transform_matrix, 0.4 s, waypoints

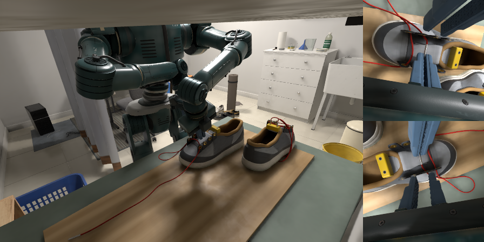R 336 -14 131, 41 0 -91, -5 -100 -2, 20. L 396 -21 119, -29 35 -89, 2 93 36, 3. Base. Camera 832 -354 447, -77 46 -45, 53 85 -6
right matrix: 0.909 -0.049 0.414 0.336 -0.053 -0.999 -0.002 -0.014 0.413 -0.021 -0.910 0.131; gripper: 0.020
left matrix: -0.956 0.018 -0.294 0.396 -0.091 0.931 0.352 -0.021 0.280 0.364 -0.888 0.119; gripper: 0.003
base: 0.000 0.000 0.000

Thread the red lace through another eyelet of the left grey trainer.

right matrix: 0.936 -0.049 0.348 0.346 -0.047 -0.999 -0.016 -0.014 0.349 -0.001 -0.937 0.132
left matrix: -0.934 0.042 -0.356 0.397 -0.083 0.941 0.329 -0.020 0.349 0.337 -0.874 0.124; gripper: 0.000
